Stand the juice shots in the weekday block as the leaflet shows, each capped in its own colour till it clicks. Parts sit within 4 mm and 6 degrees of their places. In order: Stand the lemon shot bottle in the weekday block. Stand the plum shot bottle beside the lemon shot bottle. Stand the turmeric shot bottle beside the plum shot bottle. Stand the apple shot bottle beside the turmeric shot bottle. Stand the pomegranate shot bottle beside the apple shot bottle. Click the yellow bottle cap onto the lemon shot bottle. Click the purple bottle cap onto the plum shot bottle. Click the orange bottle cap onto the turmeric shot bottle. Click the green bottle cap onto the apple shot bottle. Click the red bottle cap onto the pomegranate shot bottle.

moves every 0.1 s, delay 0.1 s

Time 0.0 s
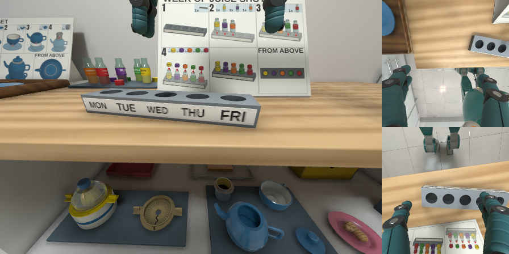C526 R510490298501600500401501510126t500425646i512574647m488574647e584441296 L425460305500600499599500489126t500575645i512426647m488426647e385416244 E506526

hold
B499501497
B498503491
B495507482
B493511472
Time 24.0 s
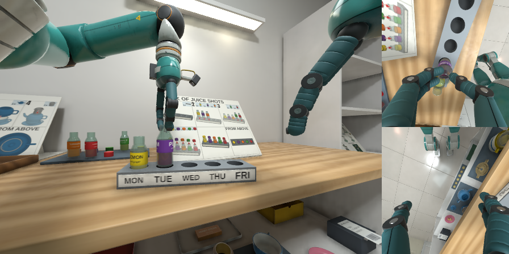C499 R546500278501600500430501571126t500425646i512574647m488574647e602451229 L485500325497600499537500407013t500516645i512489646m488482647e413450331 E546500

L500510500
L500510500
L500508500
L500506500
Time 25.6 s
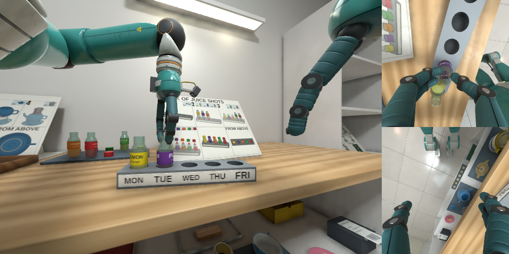C499 R546500278501600499430501571126t500425646i512574647m488574647e602451229 L485507325497600499537500407024t500521645i512484646m488476647e412450331 E546500

Lm500489500
hold
Li500495500
L500499500
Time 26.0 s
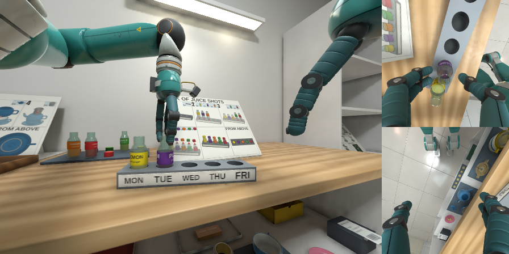C499 R546500278501600499430501571126t500425646i512574647m488574647e602451229 L485507325497600499537500407050t500534645i512467646m488466647e412450331 E546500

L500494500
L499487500
L492482504
L483479508e482483479
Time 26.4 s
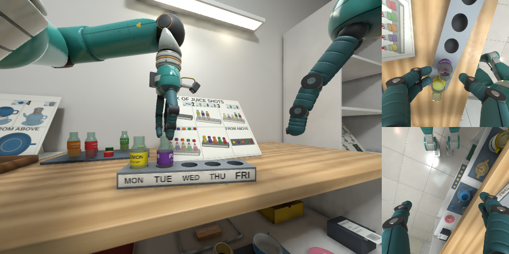C499 R546500278501600499430501571126t500425646i512574647m488574647e602451229 L485503325497600498537500407052t500535645i512466647m488466647e412450331 E546500

L470481513e472476464
L460486518
L455491521499500501500
L454494522
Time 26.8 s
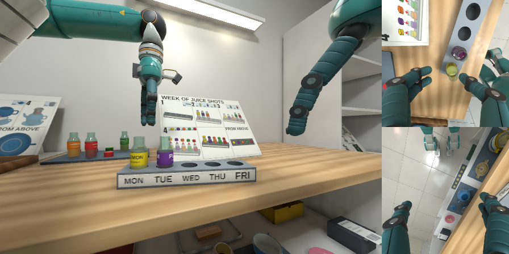C499 R546500278501600500430501571126t500425646i512574647m488574647e602451229 L470496332497600499537500407052t500535645i512466647m488466647e401440316 E546500

L454496523
L454498522
L454499521500500501500
L455499522
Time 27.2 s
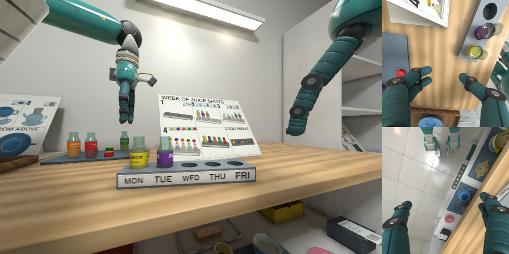C499 R546500278501600500430501571126t500425646i512574647m488574647e602451229 L450494342496600498537499407052t500535645i512466647m488466647e393435299 E546500

L455499522
L454499522500500502500
L454499522e495504494
L455499521
